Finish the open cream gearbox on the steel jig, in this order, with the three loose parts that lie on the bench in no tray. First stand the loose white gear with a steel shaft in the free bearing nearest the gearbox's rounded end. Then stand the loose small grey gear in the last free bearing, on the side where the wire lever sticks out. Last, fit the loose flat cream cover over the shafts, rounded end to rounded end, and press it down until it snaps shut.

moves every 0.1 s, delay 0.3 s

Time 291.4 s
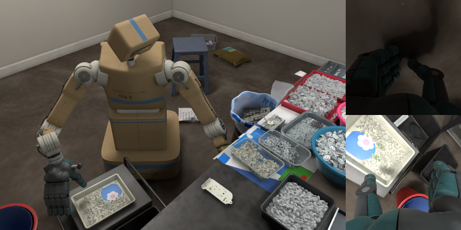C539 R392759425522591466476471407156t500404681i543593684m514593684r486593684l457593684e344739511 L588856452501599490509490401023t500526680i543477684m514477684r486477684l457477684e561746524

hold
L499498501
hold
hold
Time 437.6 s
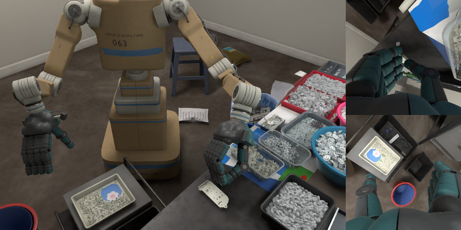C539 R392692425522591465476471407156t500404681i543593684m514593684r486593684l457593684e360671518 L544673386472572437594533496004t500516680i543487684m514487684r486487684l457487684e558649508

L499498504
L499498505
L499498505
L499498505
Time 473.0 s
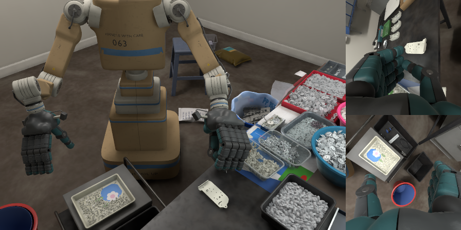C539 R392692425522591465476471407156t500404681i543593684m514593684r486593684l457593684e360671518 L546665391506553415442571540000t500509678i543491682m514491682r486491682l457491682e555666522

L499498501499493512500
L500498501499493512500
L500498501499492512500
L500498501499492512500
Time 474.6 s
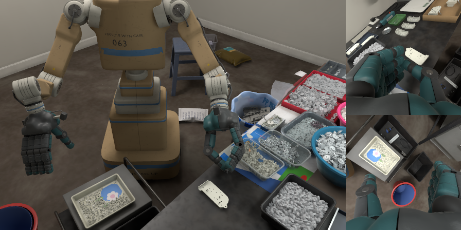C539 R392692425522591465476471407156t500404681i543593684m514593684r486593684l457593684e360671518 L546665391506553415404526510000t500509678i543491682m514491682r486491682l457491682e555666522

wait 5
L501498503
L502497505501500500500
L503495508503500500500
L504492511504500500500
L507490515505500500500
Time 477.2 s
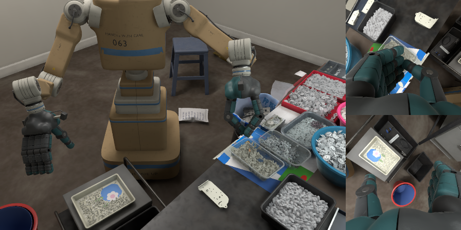C539 R392692425522591465476471407156t500404681i543593684m514593684r486593684l457593684e360671518 L567656423508583444404521518000t500509678i543491682m514491682r486491682l457491682e582643529

L518497520508500499500
L518498520507499499500
L518499519506499500500
L518499519506500500500
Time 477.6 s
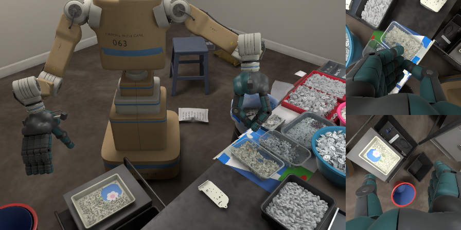C539 R392692425522591465476471407156t500404681i543593684m514593684r486593684l457593684e360671518 L575656432508589456404519520000t500509678i543491682m514491682r486491682l457491682e586636532

L519499519506500500500
L520499519505499500500
L520500518505500499500
L520500518504500499500
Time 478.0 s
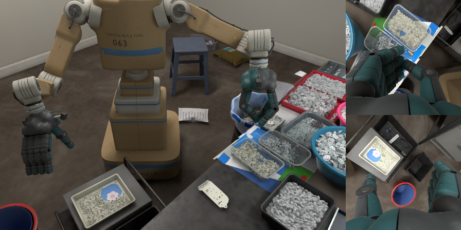C539 R392692425522591465476471407156t500404681i543593684m514593684r486593684l457593684e360671518 L582656439509593464404518521000t500509678i543491682m514491682r486491682l457491682e591631537

L519500518504500500500
L519502518504499500500
L519503517503499499500
L518503515503500499500
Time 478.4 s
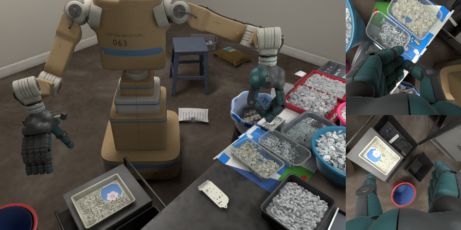C539 R392692425522591465476471407156t500404681i543593684m514593684r486593684l457593684e360671518 L592657448509595472404516523000t500509678i543491682m514491682r486491682l457491682e595625543

L515502514503500500500
L511504511
L508506507
L505504504
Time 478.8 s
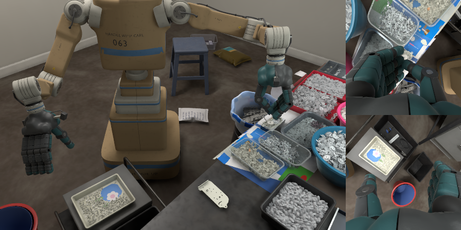C539 R392692425522591465476471407156t500404681i543593684m514593684r486593684l457593684e360671518 L600659454510597477404515523000t500509678i543491682m514491682r486491682l457491682e598619550

L502502503
L501500502
hold
hold
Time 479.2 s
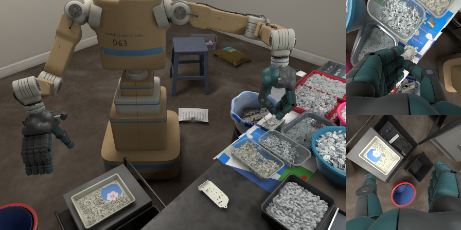C539 R392692425522591465476471407156t500404681i543593684m514593684r486593684l457593684e360671518 L604662457509597478404514523000t500509678i543491682m514491682r486491682l457491682e599618553

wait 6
L499498503
L500497505
L502497507
L503497510
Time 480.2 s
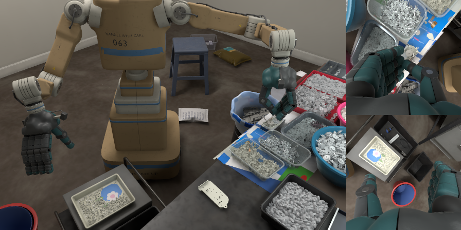C539 R392692425522591465476471407156t500404681i543593684m514593684r486593684l457593684e360671518 L605663457510597478404515523000t500509678i543491682m514491682r486491682l457491682e599618553

L504496512
L505496515
L506496516
L505496516
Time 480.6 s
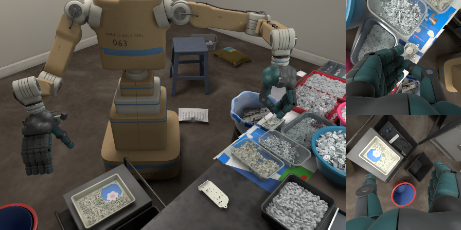C539 R392692425522591465476471407156t500404681i543593684m514593684r486593684l457593684e360671518 L606663460510597478404515523000t500509678i543491682m514491682r486491682l457491682e600614556

L504496515
L503496513
L502496510501500500500
L501496507
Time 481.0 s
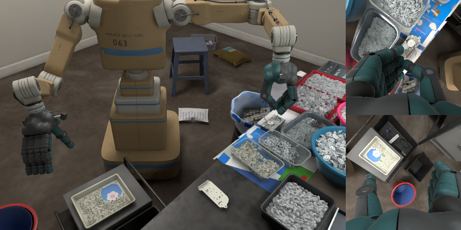C539 R392692425522591465476471407156t500404681i543593684m514593684r486593684l457593684e360671518 L608662466510597478404515523000t500509678i543491682m514491682r486491682l457491682e601603563

L500497505500500500500
hold
hold
hold
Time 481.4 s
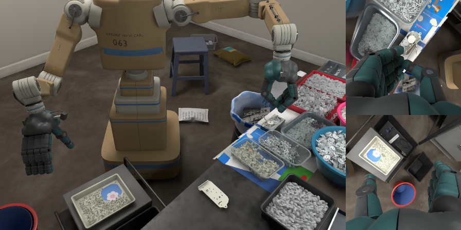C539 R392692425522591465476471407156t500404681i543593684m514593684r486593684l457593684e360671518 L609662468510597479404514523000t500509678i543491682m514491682r486491682l457491682e600595565

hold
hold
hold
L499497505
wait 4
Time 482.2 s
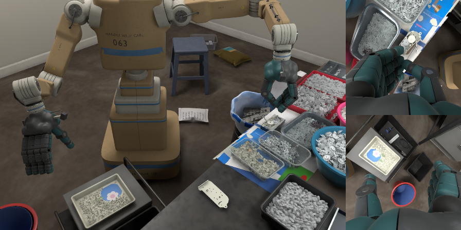C539 R392692425522591465476471407156t500404681i543593684m514593684r486593684l457593684e360671518 L609661468510597479404515523000t500509678i543491682m514491682r486491682l457491682e600594566

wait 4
L496499500
L492500495
L489500492
L489500491
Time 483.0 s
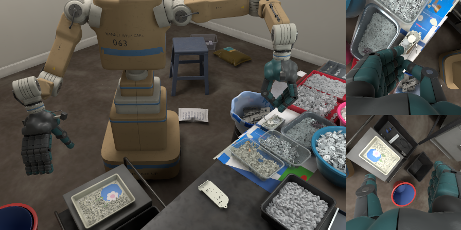C539 R392692425522591465476471407156t500404681i543593684m514593684r486593684l457593684e360671518 L609661468510597479404515523000t500509678i543491682m514491682r486491682l457491682e600593566

L489500491
L489501492
L490501492
L490501492
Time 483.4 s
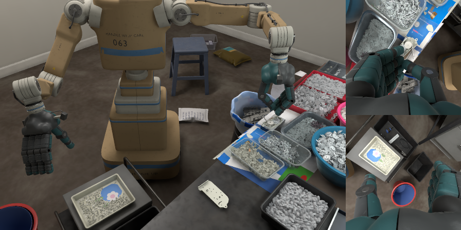C539 R392692425522591465476471407156t500404681i543593684m514593684r486593684l457593684e360671518 L605662463510597479404514523000t500509678i543491682m514491682r486491682l457491682e601607561

L492503494
L495506497
L498507500
L499505502
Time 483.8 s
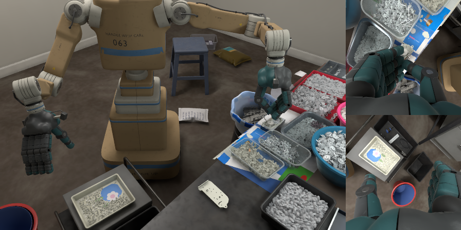C539 R392692425522591465476471407156t500404681i543593684m514593684r486593684l457593684e360671518 L600664459510597479404514523000t500509678i543491682m514491682r486491682l457491682e599617555

L499502502
hold
hold
hold
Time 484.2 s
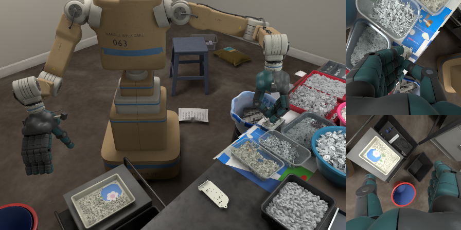C539 R392692425522591465476471407156t500404681i543593684m514593684r486593684l457593684e360671518 L600667458510597479404515523000t500509678i543491682m514491682r486491682l457491682e598621553

hold
hold
L500497501
hold
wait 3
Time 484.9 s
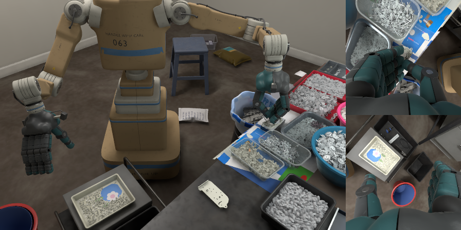C539 R392692425522591465476471407156t500404681i543593684m514593684r486593684l457593684e360671518 L600667458510597479404515523000t500509678i543491682m514491682r486491682l457491682e598621553

L500498502
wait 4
L499499501
hold
L499499502
L500499502
hold
hold
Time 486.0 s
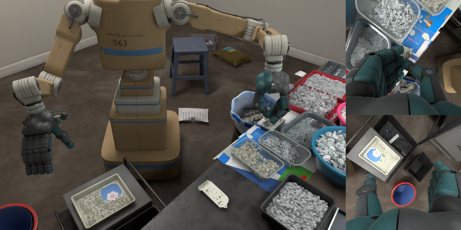C539 R392692425522591465476471407156t500404681i543593684m514593684r486593684l457593684e360671518 L600667458510597479404515523000t500509678i543491682m514491682r486491682l457491682e598622553

hold
hold
hold
hold
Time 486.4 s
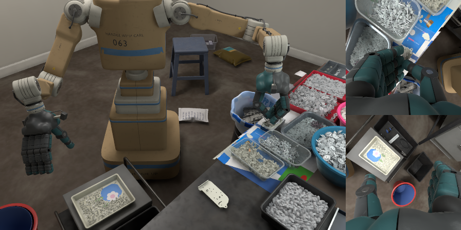C539 R392692425522591465476471407156t500404681i543593684m514593684r486593684l457593684e360671518 L600668458510597479404515523000t500509678i543491682m514491682r486491682l457491682e598622553

hold
hold
hold
L499498502
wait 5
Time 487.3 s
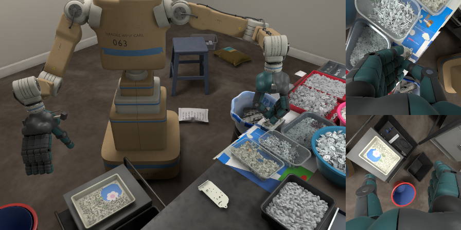C539 R392692425522591465476471407156t500404681i543593684m514593684r486593684l457593684e360671518 L600668458510597479404515523000t500509678i543491682m514491682r486491682l457491682e598622553

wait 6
L499499501
hold
hold
Lt500499499
hold
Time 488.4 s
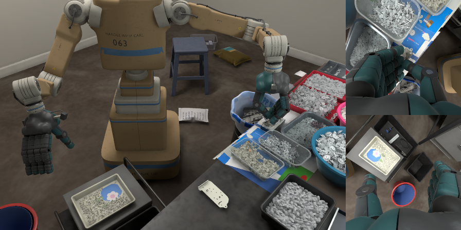C539 R392692425522591465476471407156t500404681i543593684m514593684r486593684l457593684e360671518 L600668458510597479404515523000t500509678i543491682m514491682r486491682l457491682e598622553

hold
hold
hold
hold
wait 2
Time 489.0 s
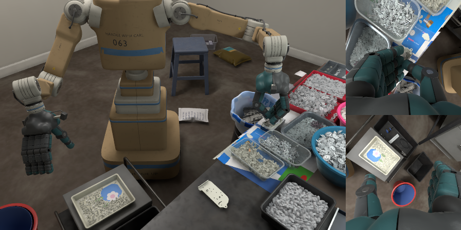C539 R392692425522591465476471407156t500404681i543593684m514593684r486593684l457593684e360671518 L600668458510597479404515523000t500509677i543491682m514491682r486491682l457491682e598622553

hold
hold
L500498502
hold
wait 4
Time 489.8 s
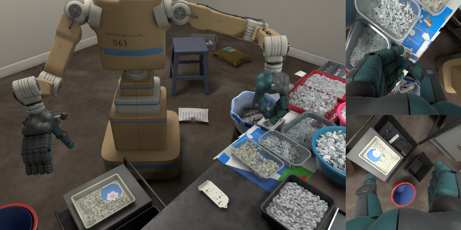C539 R392692425522591465476471407156t500404681i543593684m514593684r486593684l457593684e360671518 L600668458510597479404515523000t500509677i543491682m514491682r486491682l457491682e598622553

L499498503
hold
L499498502
hold
L499498501
hold
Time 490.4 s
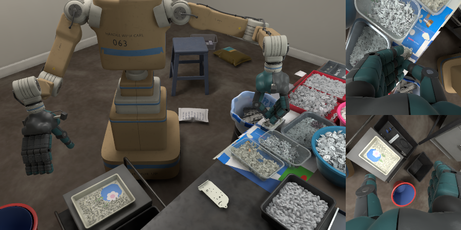C539 R392692425522591465476471407156t500404681i543593684m514593684r486593684l457593684e360671518 L600668458510597479404515523000t500509677i543491682m514491682r486491682l457491682e598622553

hold
hold
L500498501
hold
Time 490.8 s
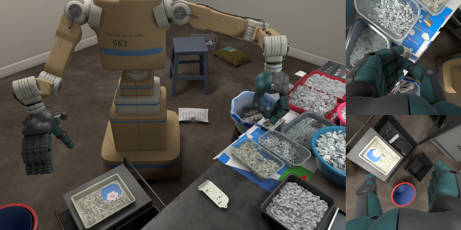C539 R392692425522591465476471407156t500404681i543593684m514593684r486593684l457593684e360671518 L600668458510597479404515523000t500509677i543491682m514491682r486491682l457491682e598622553

L500498502
hold
hold
hold
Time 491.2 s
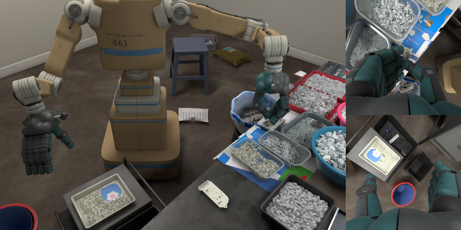C539 R392692425522591465476471407156t500404681i543593684m514593684r486593684l457593684e360671518 L600668458510597479404515523000t500509677i543491682m514491682r486491682l457491682e598622553

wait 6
L499497502
L499496502
L499496502
hold
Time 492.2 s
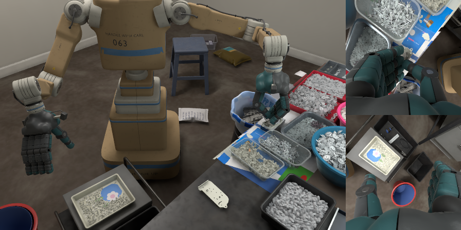C539 R392692425522591465476471407156t500404681i543593684m514593684r486593684l457593684e360671518 L600668458510597479404515523000t500509677i543491682m514491682r486491682l457491682e598622553

L500496501
hold
L499498502
hold
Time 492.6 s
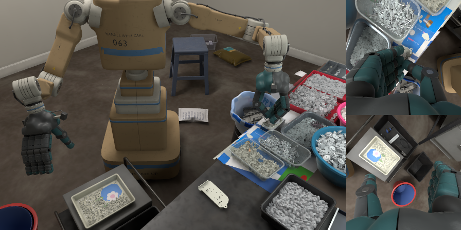C539 R392692425522591465476471407156t500404681i543593684m514593684r486593684l457593684e360671518 L600667458510597479404515523000t500509677i543491682m514491682r486491682l457491682e598621553

hold
hold
hold
hold
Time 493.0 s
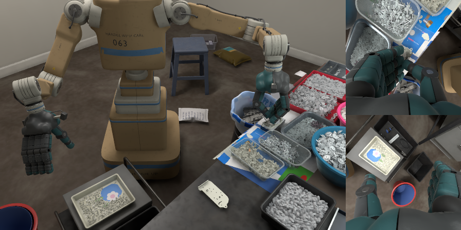C539 R392692425522591465476471407156t500404681i543593684m514593684r486593684l457593684e360671518 L600667458510597479404515523000t500509677i543491682m514491682r486491682l457491682e598621553

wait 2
L500496502
L500495502
L499495501
L499496500
L499497498
L498498497
L498498497
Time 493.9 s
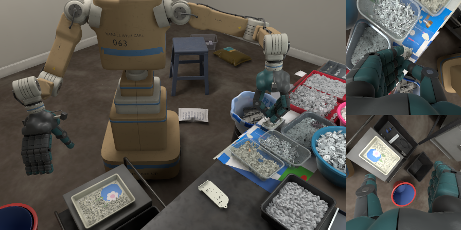C539 R392692425522591465476471407156t500404681i543593684m514593684r486593684l457593684e360671518 L600666458510597479404515523000t500509677i543491682m514491682r486491682l457491682e598621553

L499497497
L500498499
L500498500
L500498500
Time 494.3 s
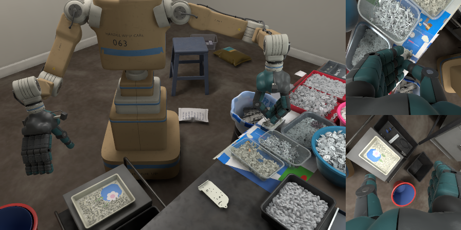C539 R392692425522591465476471407156t500404681i543593684m514593684r486593684l457593684e360671518 L599666456510597479404515523000t500509677i543491682m514491682r486491682l457491682e597623550

L500498499
L500498499
L500498500
L500497500
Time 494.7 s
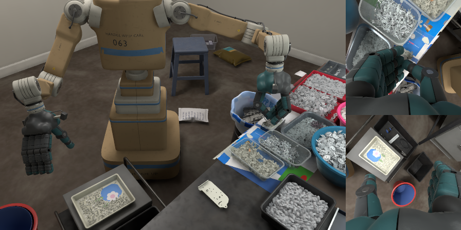C539 R392692425522591465476471407156t500404681i543593684m514593684r486593684l457593684e360671518 L600666455510597479404515523000t500509677i543491682m514491682r486491682l457491682e597624549

L500497500
hold
L500498502
L499498504
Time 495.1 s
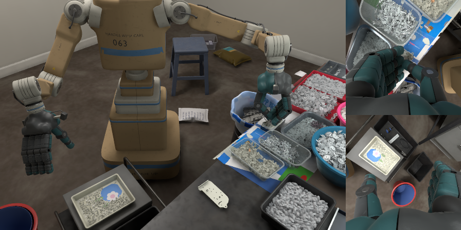C539 R392692425522591465476471407156t500404681i543593684m514593684r486593684l457593684e360671518 L600666454510597479404515523000t500509677i543491682m514491682r486491682l457491682e596625548

L499497506
L500495508
L503494508
L506494507
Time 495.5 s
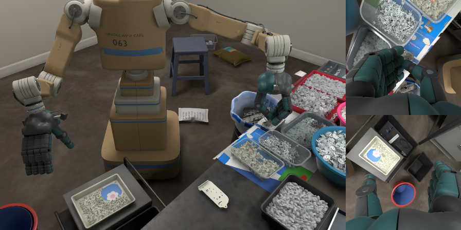C539 R392692425522591465476471407156t500404681i543593684m514593684r486593684l457593684e360671518 L600666454510597479404515523000t500509677i543491682m514491682r486491682l457491682e596625548

L507495505
L505496503
hold
L499497502
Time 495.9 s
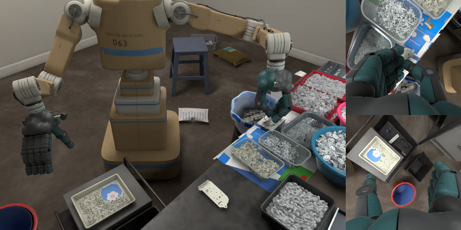C539 R392692425522591465476471407156t500404681i543593684m514593684r486593684l457593684e360671518 L601665456510597479404515523000t500509677i543491682m514491682r486491682l457491682e598621551

hold
hold
hold
hold
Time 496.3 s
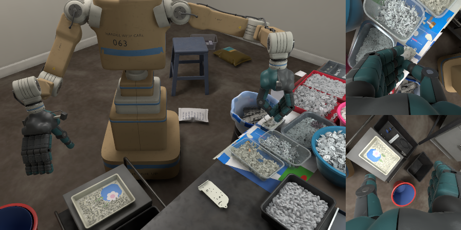C539 R392692425522591465476471407156t500404681i543593684m514593684r486593684l457593684e360671518 L603664457510597479404515523000t500509677i543491682m514491682r486491682l457491682e598620552

L499498502
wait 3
L496498501
L492499500
L490501498
L491502497
L494502498
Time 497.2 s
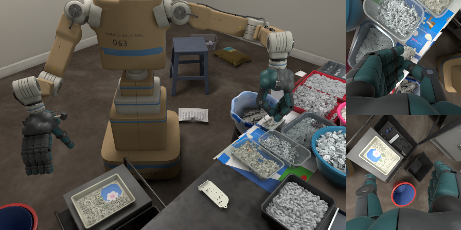C539 R392692425522591465476471407156t500404681i543593684m514593684r486593684l457593684e360671518 L603664457510597479404515523000t500509677i543491682m514491682r486491682l457491682e598620551

L497500499
L500499499
hold
L501498500
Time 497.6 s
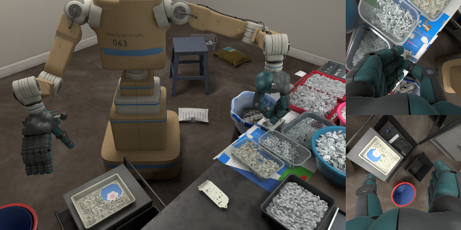C539 R392692425522591465476471407156t500404681i543593684m514593684r486593684l457593684e360671518 L599666455510597479404515523000t500509677i543491682m514491682r486491682l457491682e597624549

L501497500
L501498500
hold
L500498500
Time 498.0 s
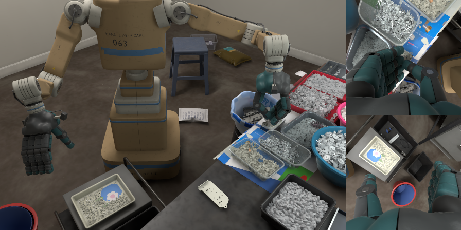C539 R392692425522591465476471407156t500404681i543593684m514593684r486593684l457593684e360671518 L599666454510597479404515523000t500509677i543491682m514491682r486491682l457491682e596625548

L500497500
hold
L500498502
L500497504
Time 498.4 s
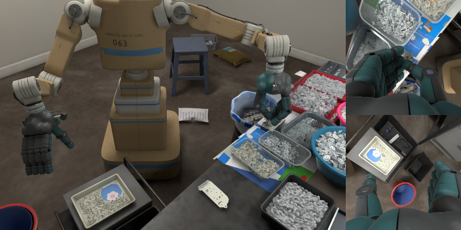C539 R392692425522591465476471407156t500404681i543593684m514593684r486593684l457593684e360671518 L600666454510597479404515523000t500509677i543491682m514491682r486491682l457491682e596625547

L500497506
L501495508
L503494509
L506494508
